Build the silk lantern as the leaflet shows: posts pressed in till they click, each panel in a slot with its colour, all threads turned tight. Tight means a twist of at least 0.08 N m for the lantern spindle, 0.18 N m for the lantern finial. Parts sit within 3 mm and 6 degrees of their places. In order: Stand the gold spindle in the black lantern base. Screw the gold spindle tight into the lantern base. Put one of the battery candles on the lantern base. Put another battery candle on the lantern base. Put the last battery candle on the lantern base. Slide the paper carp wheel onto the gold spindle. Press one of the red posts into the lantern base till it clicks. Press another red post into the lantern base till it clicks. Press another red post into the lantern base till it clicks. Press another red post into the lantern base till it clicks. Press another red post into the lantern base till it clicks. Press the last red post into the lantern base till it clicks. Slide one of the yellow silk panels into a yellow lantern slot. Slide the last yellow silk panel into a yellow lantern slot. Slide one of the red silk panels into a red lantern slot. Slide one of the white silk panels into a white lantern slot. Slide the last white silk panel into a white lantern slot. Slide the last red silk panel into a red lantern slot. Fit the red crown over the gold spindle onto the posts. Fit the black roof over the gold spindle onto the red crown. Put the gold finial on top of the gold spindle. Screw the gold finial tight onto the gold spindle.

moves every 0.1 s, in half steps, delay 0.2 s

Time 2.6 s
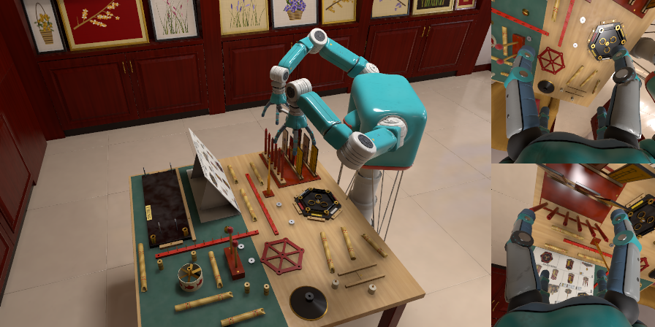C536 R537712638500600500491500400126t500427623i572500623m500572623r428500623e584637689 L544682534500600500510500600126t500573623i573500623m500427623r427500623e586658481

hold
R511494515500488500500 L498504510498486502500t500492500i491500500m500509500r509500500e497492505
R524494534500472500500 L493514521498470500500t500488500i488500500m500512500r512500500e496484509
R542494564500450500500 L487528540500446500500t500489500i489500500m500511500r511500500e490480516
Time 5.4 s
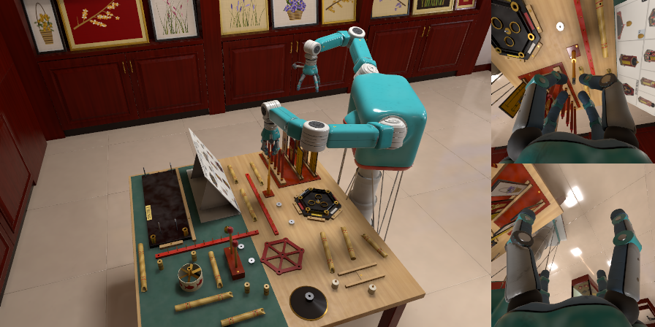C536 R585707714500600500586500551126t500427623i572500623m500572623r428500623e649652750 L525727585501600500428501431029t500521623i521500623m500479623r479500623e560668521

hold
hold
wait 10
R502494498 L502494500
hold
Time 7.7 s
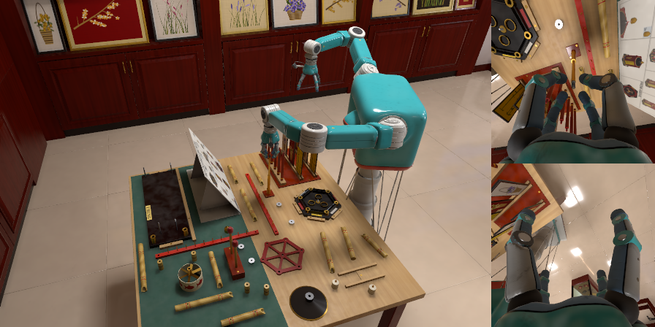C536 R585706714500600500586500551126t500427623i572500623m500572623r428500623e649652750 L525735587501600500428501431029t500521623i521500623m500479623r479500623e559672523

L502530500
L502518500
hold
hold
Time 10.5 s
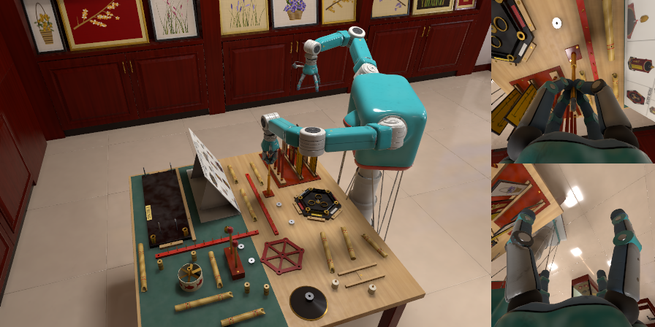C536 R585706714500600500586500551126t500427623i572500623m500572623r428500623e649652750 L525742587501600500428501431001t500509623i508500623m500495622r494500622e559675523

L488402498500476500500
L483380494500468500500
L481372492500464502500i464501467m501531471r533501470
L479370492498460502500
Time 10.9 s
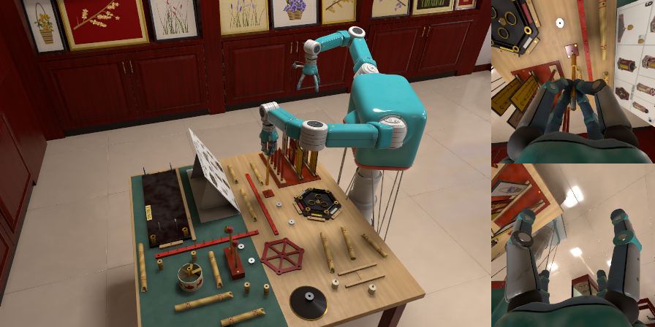C536 R585706714500600500586500551126t500427623i572500623m500572623r428500623e649652750 L522724586501600500439501421001t500509623i508500623m500495622r494500622e560666523

L479368493498460500500
L480368496500460500500
L481370494500460502500
L479372492498462502500i464501467m501531472r533501470
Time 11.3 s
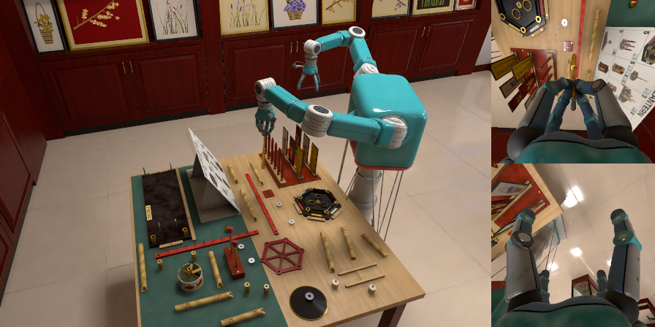C536 R585706714500600500586500551126t500427623i572500623m500572623r428500623e649652750 L517696584501600499466500406001t500509623i508500623m500495622r494500622e562652528

L481380494498464500500i464501466m501531472r532501470
L486406497500472500500i464501466m501531472r532501470
L491436496500482502500i464501466m501531472r532501470
L495466495500490502500i464501467m501531472r532501471
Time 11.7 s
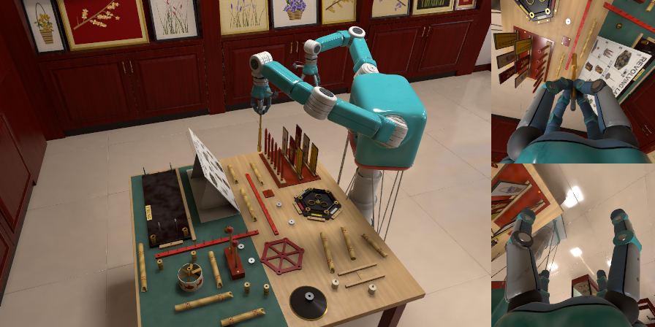C536 R585706714500600500586500551126t500427623i572500623m500572623r428500623e649652750 L513672583501600499491499400001t500509623i508500623m500495622r494500622e566642540

Li464501467m501531473r532501471
L502496500i464501466m501531472r532502471
Li464502466m501531472r532502471
Lt501474480i464502466m502531473r532502471
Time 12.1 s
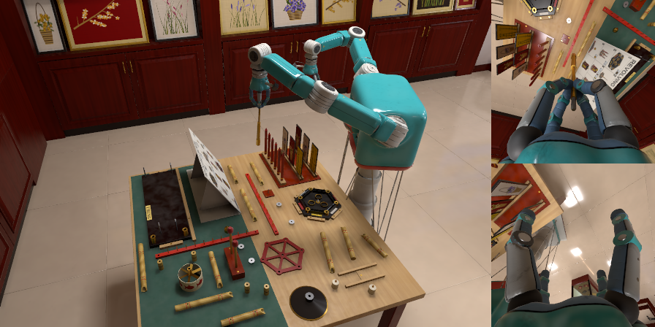C536 R585706714500600500586500551126t500427623i572500623m500572623r428500623e649652750 L512668583501600499495499400001t500509623i508500623m500495622r494500622e567640543

Lt501474480i464502466m502531473r532502471
Li464502466m502531472r532502470
L504498499t501474480i464502466m502531473r532502471
Lt501474480i464502466m502531473r532502471
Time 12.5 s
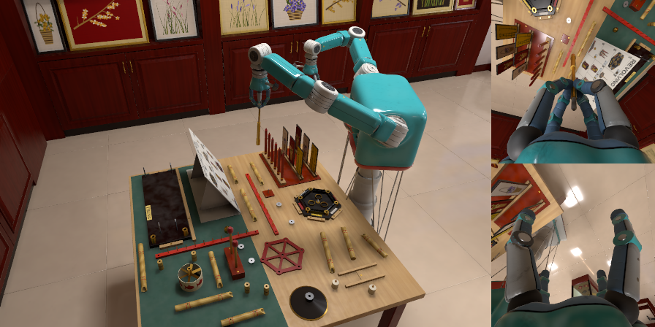C536 R585706714500600500586500551126t500427623i572500623m500572623r428500623e649652750 L512668583501600499495499400001t500509623i508500623m500495622r494500622e567640543

L502496498i464502466m502531473r532502471
Li464502466m502531473r532502471
Lt501474479i464502466m502531473r532502471
Lt501474479i464502466m502531473r532502471 B497500500
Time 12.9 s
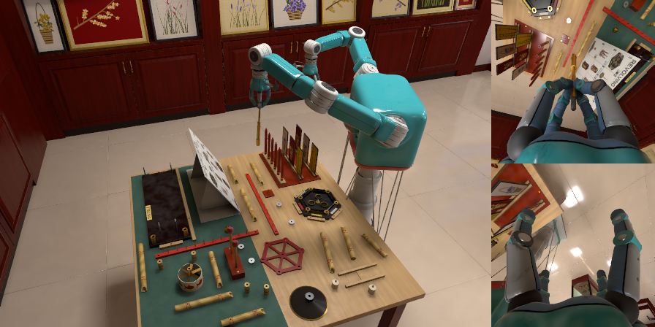C536 R585706714500600500586500551126t500427623i572500623m500572623r428500623e649652750 L512668583501600499495499400001t500509623i508500623m500495622r494500622e566640542

Lt501474479i464502466m502531473r532502471 B488500500
Lt501474479i464502465m502531473r532502471 B476500501
Lt501474479i464502465m502531473r532502471 B464500501
Lt501474479i464502465m502531473r532502471 B453500502
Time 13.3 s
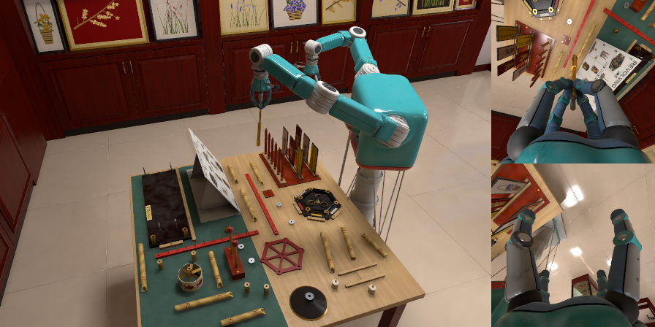C536 R590706714501600500586500551126t500427623i572500623m500572623r428500623e655652749 L517669582501600499495499400001t500509623i508500623m500495622r494500622e572640541

Lt501474479i464502466m502530473r532502472 B445500502
Lt501474479i464502466m502530473r532502472 B440500503
Lt501474479i464502466m502530474r532502472 B438500503
Lt501474479i464502466m502530474r532502472 B438500503
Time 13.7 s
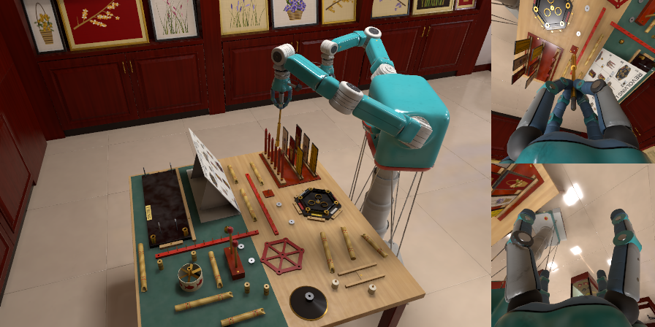C536 R613706711500600500586500551126t500427623i572500623m500572623r428500623e677652747 L541668580501600499495499400001t500509623i508500623m500495622r494500622e595640539

Lt501474479i464502466m502530474r532502472 B441500503
Lt501474479i464502466m502530474r532503472 B448500503
Lt501474479i464502466m502530474r532503472 B457500502
Lt501474479i464502466m502530474r532503472 B468500502
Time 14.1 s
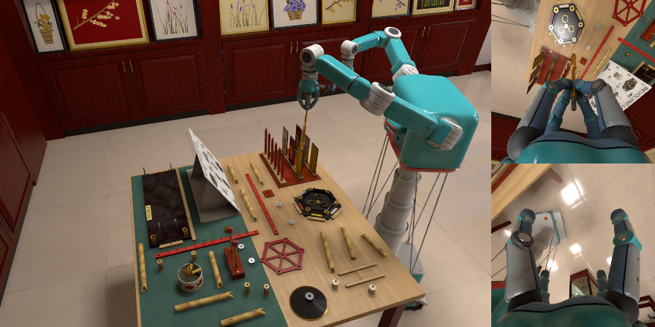C536 R638706708500600500586500551126t500427623i572500623m500572623r428500623e701652744 L566668576500600499496499400001t500509623i508500623m500495622r494500622e620640536

Lt501474479i464502466m502530474r532503472 B481500502
Lt501474479i464502465m502530474r532503472
Lt501474479i464502465m503530474r531503472
Lt501474478i464502465m503530474r531503472
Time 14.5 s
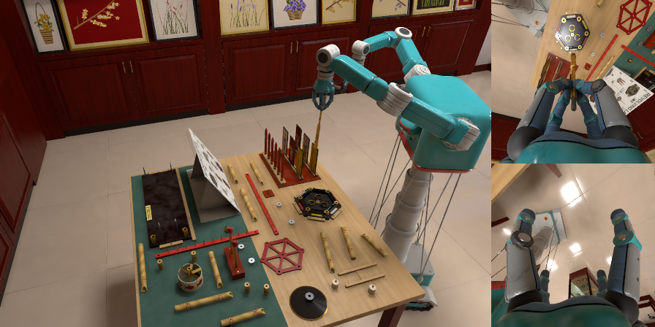C536 R647706707500600500586500552126t500427623i572500623m500572623r428500623e710652744 L575668575500600499496499400001t500509623i508500623m500495622r494500622e629640535

Lt501474479i464502466m503530475r531503473
Lt501474479i464502466m503530475r531503473
Lt501474479i464502465m503530475r531503473
Lt501474479i464503465m503530475r531503473
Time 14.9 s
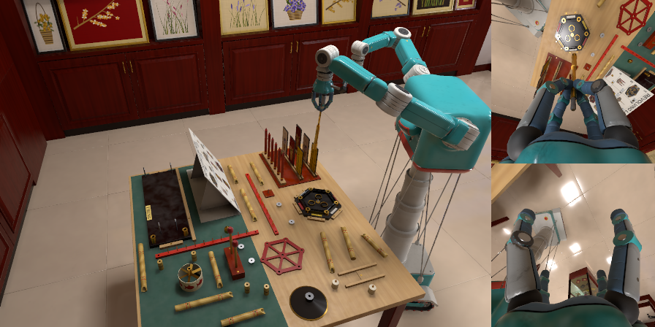C536 R646706707500600500585500552126t500427623i572500623m500572623r428500623e709652744 L575668575501600499496499400001t500509622i508500623m500495622r494500622e629640535

Lt501474479i464503465m503530475r531503473
Lt501474479i464503465m503530475r531503473
Lt501474479i464503465m503530475r531503473
Lt501474479i464503465m503530475r531503473 B500500500 E506498
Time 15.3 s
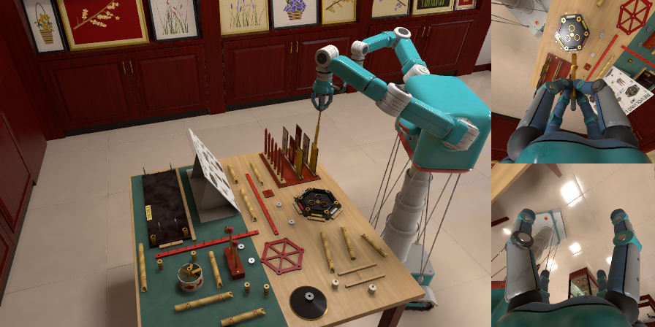C536 R646706707500600500585500552126t500427623i572500623m500572623r428500623e709652744 L575668575501600499496499400001t500509622i508500623m500495622r494500622e629640535

Lt501474479i464503465m503529475r531503473 E526489
Lt501474479i464503465m503529475r531503473 E555477
Lt501474479i464503465m503529475r531503473 E578467
Lt501474479i464503465m503529475r531503473 E582465
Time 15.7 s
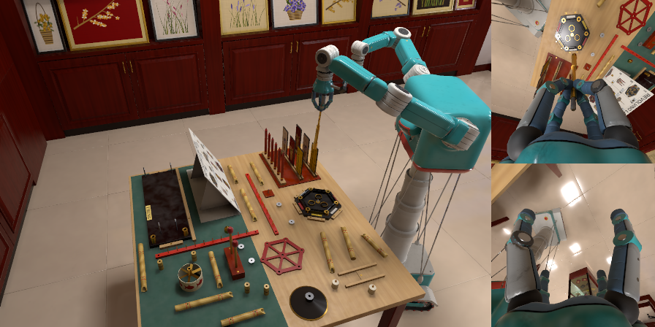C536 R646706707500600500585500552126t500427623i572500623m500572623r428500623e709652744 L575668575501600499496499400001t500509622i508500623m500495622r494500622e629640535

Lt501474479i464503465m503529475r531503473 E563473
Lr530500474
hold
Lm500528476r529500474
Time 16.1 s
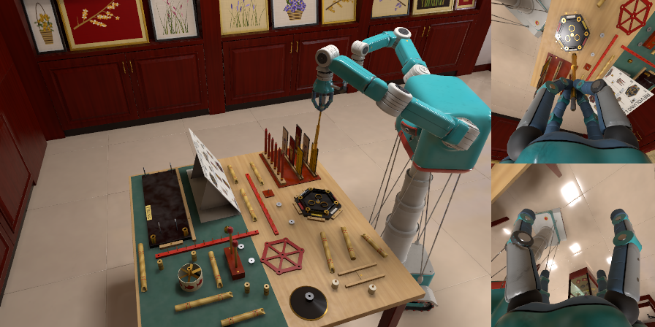C536 R646706707500600500585500552126t500427623i572500623m500572623r428500623e709652744 L575668575501600499496499400001t500509622i508500623m500495622r494500622e629640535

Li465500465
Lm500527476r528500474
hold
Lm500526476
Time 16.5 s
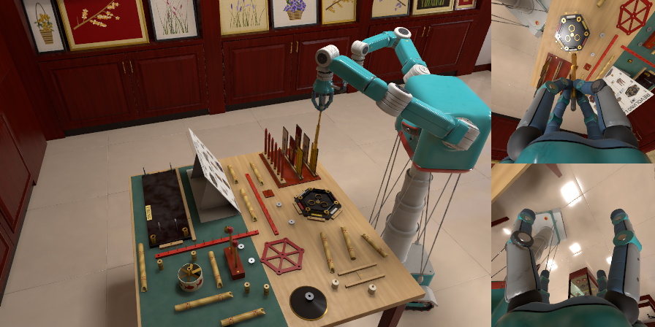C536 R646706707500600500585500552126t500427623i572500623m500572623r428500623e709652744 L575668575501600499496499400001t500509622i507500623m500495622r494500622e629640535

L503486500
L503472500m500527477r529500475
L506468499i465500465r531500474
L507474497m500527478
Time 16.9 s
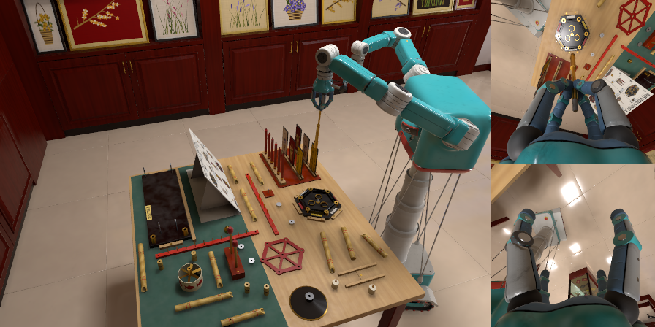C536 R646706707500600500585500552126t500427623i572500623m500572623r428500623e709652744 L575667575501600499496499400001t500509622i506500622m500495621r492500622e629640535

L509512491t500474478i466500467
L511562488m500528478r532500473e490516431
L514600483500498500500i466500466e488526417
L517616483t501474479i465503467m503528478r533504473
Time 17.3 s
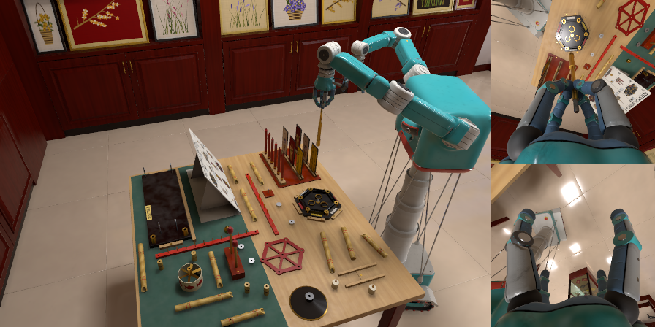C536 R646706707500600500585500552126t500427623i572500623m500572623r428500623e709652744 L576670574500600498496498400001t500509622i506500622m500494621r492500622e629640531

L518622486t501474479i466503468m503529478r533504473
L518622486t501474479i466503468m503529477r533504473
L518622486500498500500t501474479i466503467m503529476r533504472
L517622483t501474479i465503466m503529477r533504472
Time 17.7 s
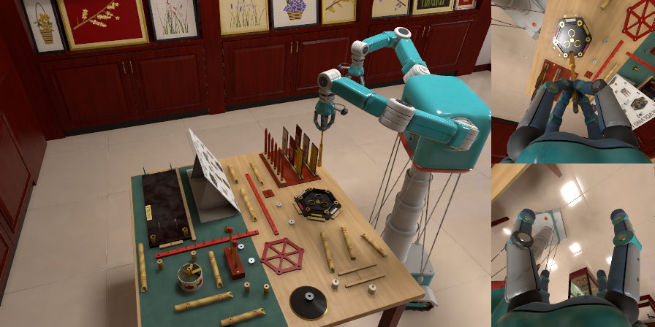C536 R646706707500600500585500552126t500427623i572500623m500572623r428500623e709652744 L579696570500600498497498400001t500509622i506500622m500494622r492500623e627649516

L517620483t501474478i465503466m502529476r534504471
L517614487498500499500t501474478i466503467m502529476r534504471
L514600488i466503467m502529476r534504471
L509566494500500500500t501474479i466503467m502529476r534504471
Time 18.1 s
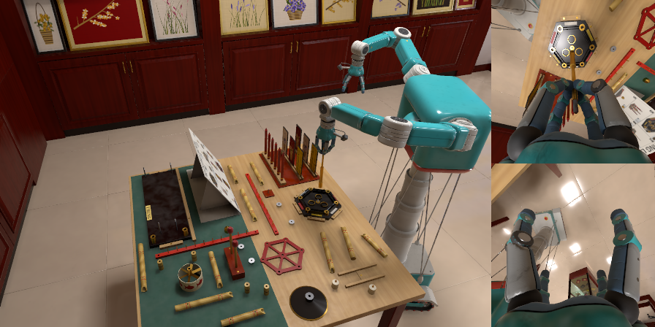C536 R646706707500600500585500552126t500427623i572500623m500572623r428500623e709652744 L583723567500600498498498400001t500508622i506500622m500494622r492500623e625661509

L504532498t501474479i466503468m502529476r534504471
L502508501t501474479i466503467m502529476r534504471
Lt501474479i466503467m502529476r534504471
Lt501474479i466503468m502529476r534504471
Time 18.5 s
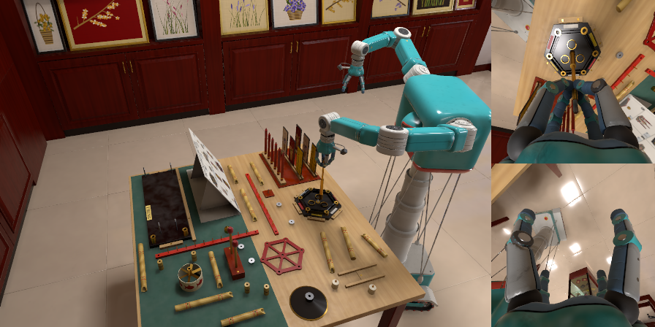C536 R646706707500600500585500552126t500427623i572500623m500572623r428500623e709652744 L583734566500600498498498400001t500509622i506500622m500494622r492500623e625666508

Lt501474479i466503468m502529476r534504471
Lt501474479i466503468m502529476r534504471
Lt501474479i466503468m502529476r534504471
Lt501474479i466504468m502529476r534504471
Lt501474479i466504468m502529476r534504471
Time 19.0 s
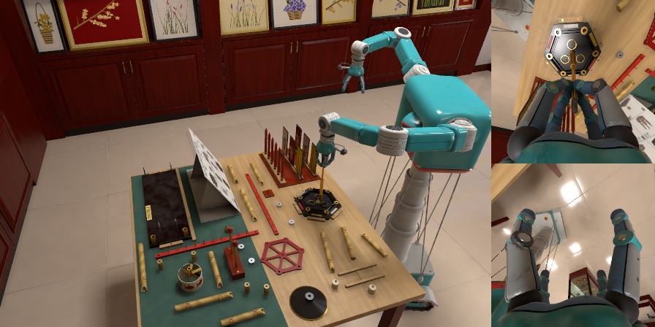C536 R646706707500600500585500552126t500427623i572500623m500572623r428500623e709652744 L583733566500600498498498400001t500509622i506500622m500494622r492500623e625666509

Lt501474479i466504467m502529476r534504470
Lt501474479i466504467m502529476r534504470
Lt501474479i466504468m502529476r534504470
Li466504468m502529476r534504470
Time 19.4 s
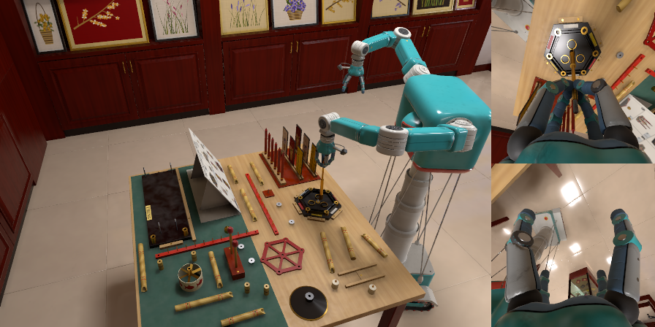C536 R646706707500600500585500552126t500427623i572500623m500572623r428500623e709652744 L583733566500600498498498400001t500509622i506500622m500494622r492500623e625666509

L503496500500498500500i466504468m502529476r534504470
L502500501500490503500i466504468m502529476r534504470
L502502501502484504500i466504469m501529476r534504470
L502504501502484504500i466504469m501529476r534504470
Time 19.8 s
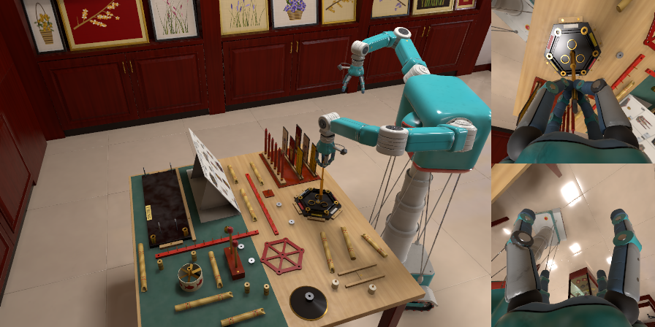C536 R646706707500600500585500552126t500427623i572500623m500572623r428500623e709652744 L583733566500600498500498400001t500509622i506500622m500494622r492500623e625666508

L502504501502484504500i466504468m501529476r534504469
L502502501504482505500i466504468m501529476r535504469
L502502501502484504500i466504468m501529476r535504469
Li467504469m501529476r535504469
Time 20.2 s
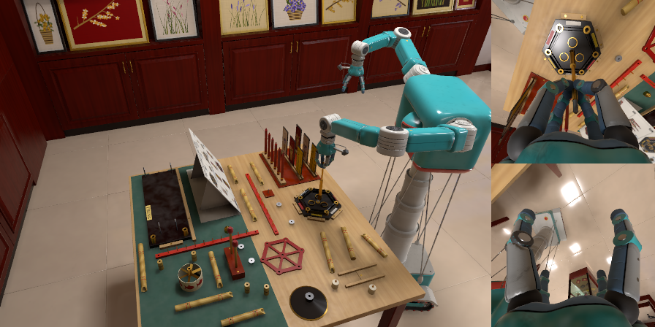C536 R646706707500600500585500552126t500427623i572500623m500572623r428500623e709652744 L583735567497600499513500401001t500509622i506500622m500494622r492500623e625666507

Li466504469m501529476r535504469
Li466504468m501529476r535504469
L502494501502500501500i466504469m501529477r535504469
Li466504469m501529477r535504469
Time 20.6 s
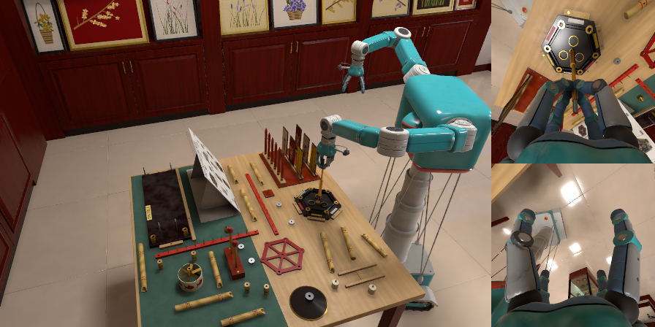C536 R646706707500600500585500552126t500427623i572500623m500572623r428500623e709652744 L583736567496600500518501402001t500509622i506500622m500494622r492500623e625666507

L503496500i467504469m501529476r535504469
Li467504468m501529476r535504468
Li467504469m501529476r535504468
Li467504469m501529476r535504468
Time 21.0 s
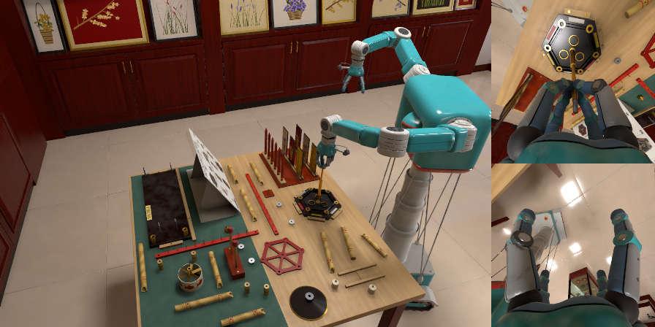C536 R646706707500600500585500552126t500427623i572500623m500572623r428500623e709652744 L583736567496600501518501402001t500509622i506500622m500494622r492500623e625666507

Li467504469m501529476r535504468
Li467504469m501529476r535504468
Li466504469m501529476r535504468
Li467504469m501529476r535504468
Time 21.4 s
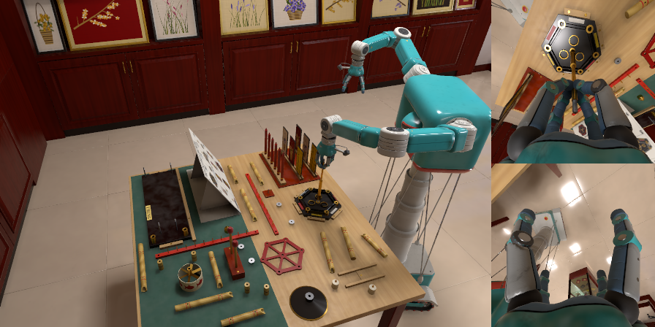C536 R646706707500600500585500552126t500427623i572500623m500572623r428500623e709652744 L583736567496600501518501402001t500509622i506500622m500494622r492500623e625666507

Li467504469r535504468
Li467504469r535504468
L502496501i467504469r535504468
Li467504469r535504468
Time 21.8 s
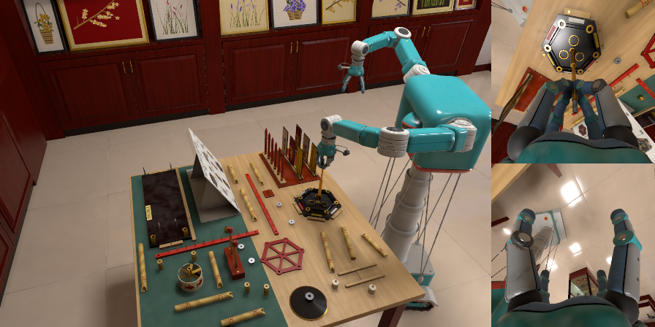C536 R646706707500600500585500552126t500427623i572500623m500572623r428500623e709652744 L583736567496600501518501402001t500509622i506500622m500494622r492500623e625666507

L500498503i467504469r535504468
Li467504469r535504468
L499498502i467504469r535504468
Li467504470r535504467
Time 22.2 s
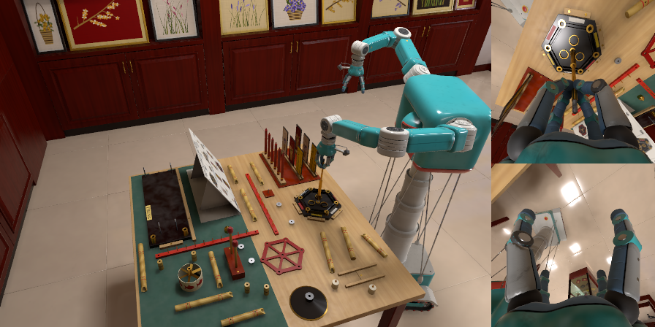C536 R646706707500600500585500552126t500427623i572500623m500572623r428500623e709652744 L583736567496600501518501402001t500509622i506500622m500494622r492500623e625667507

L502502501i467504470r535504467
L502504501i467504470r535504467
L503506500i467504469r535504467
L503508500i467504470r535504467
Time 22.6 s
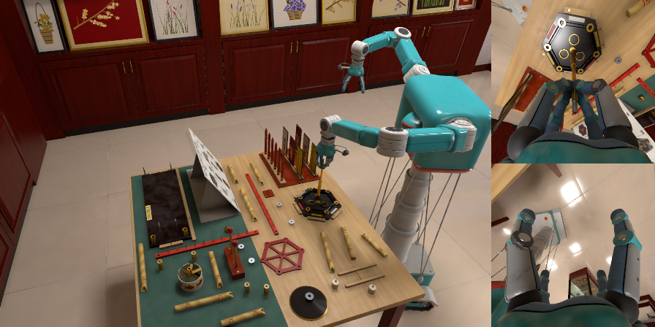C536 R646706707500600500585500552126t500427623i572500623m500572623r428500623e709652744 L583737568496600501518501402001t500509622i506500622m500494622r492500623e625667508

Li467504470r535504467
L501508498498500499500i467504470r535504467
Li467504470r535504467
Li467505470r535504467
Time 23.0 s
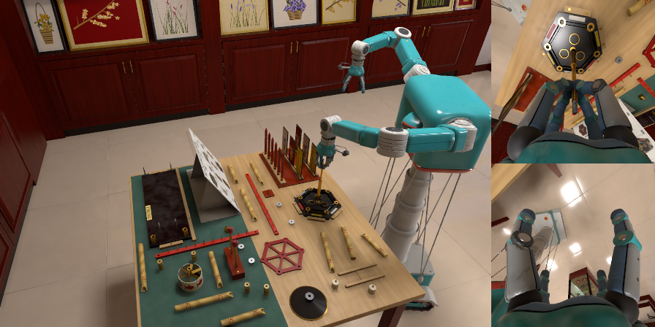C536 R646706707500600500585500552126t500427623i572500623m500572623r428500623e709652744 L583737568495600501518501402001t500509622i506500622m500494622r493500623e625667508

L504506498i467505470r535504467
L504502498i467505470r535504467
L504496498i467505470r535504467
L503492500i468505470r535504467
L500490500i468505470r535504467
L500490500i467505470r535504467
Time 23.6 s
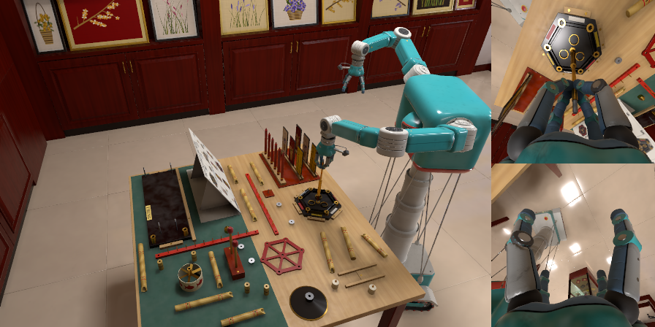C536 R646706707500600500585500552126t500427623i572500623m500572623r428500623e709652744 L583737568496600500518501402001t500509622i506500622m500494622r492500623e625667508

Li467505470r535504467
Li468505471r535504467
L503496500i468505471r535505467
Li468505471r535505467
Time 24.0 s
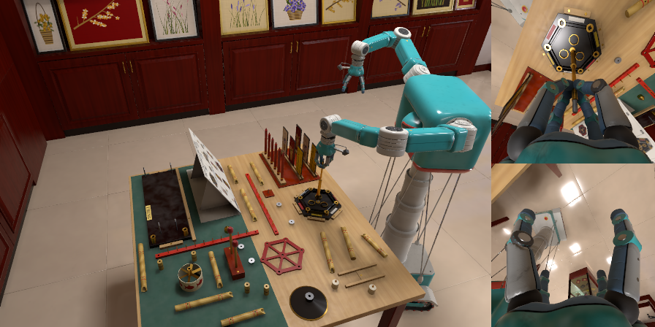C536 R646706707500600500585500552126t500427623i572500623m500572623r428500623e709652744 L583736568496600500518501402001t500509622i506500622m500494622r492500623e625667508

Li468505471r535505467
Li468505471m499528477r535505467
Li468505471m499528477r535505467
Li468505471m499528477r535505467
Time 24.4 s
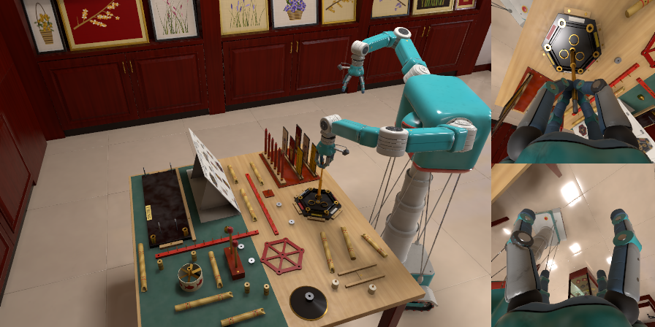C536 R646706707500600500585500552126t500427623i572500623m500572623r428500623e709652744 L583736568496600500518501402001t500509622i506500622m500494622r492500623e625666508

Li468505471m499528477r535505467
Li468505471m499528477r535505467
Li468505471m499528477r535505467
Li468505471m499528477r536505467
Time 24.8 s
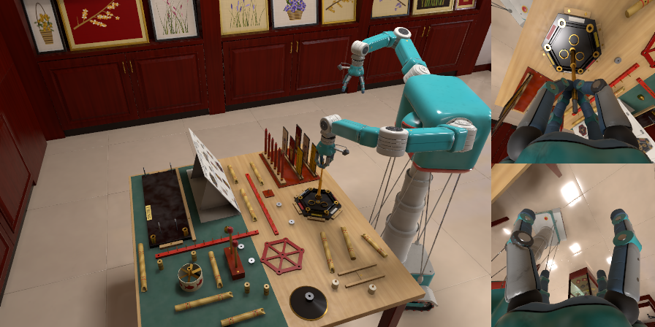C536 R646706707500600500585500552126t500427623i572500623m500572623r428500623e709652744 L583736568496600500518501402001t500509622i506500622m500494622r493500623e625667508

Li468505472m499528477r536505467
L501498498i468505471m499528476r535505466
L501502498i468505472m499528477r536505467
L503506500i468505472m499528477r536505467
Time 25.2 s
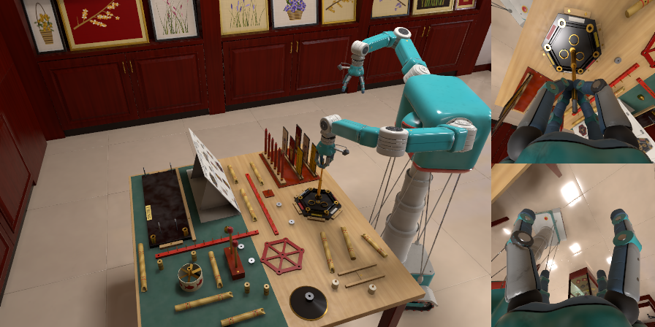C536 R646706707500600500585500552126t500427623i572500623m500572623r428500623e709652744 L583736568496600500518501402001t500509622i506500622m500494622r492500623e625667508

L502506501i468505472m499528477r536505467
L503508500i468505472m499528477r536505467
Li468505472m499528477r536505466
Li468505472m499528477r536505466
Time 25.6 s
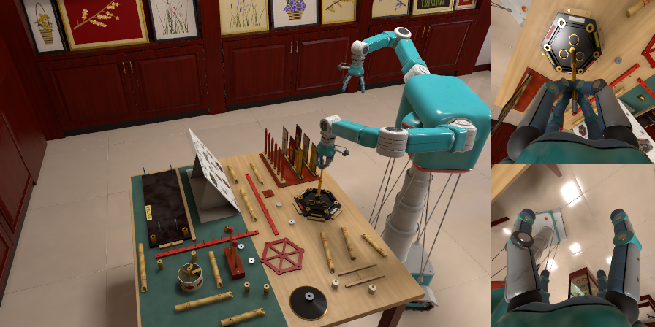C536 R646706707500600500585500552126t500427623i572500623m500572623r428500623e709652744 L583737568496600500518501402001t500509622i506500622m500494622r492500623e625667508

Li468505472m499528477r536505466
Li468505472m499528477r536505466
L503506500i468505472m499528477r536505466
L503502500i468505472m499528477r536505466
L501496498i468505472m499528477r536505466
L501492498i468505472m499528477r536505466
L503490500i468505472m498528477r536505466
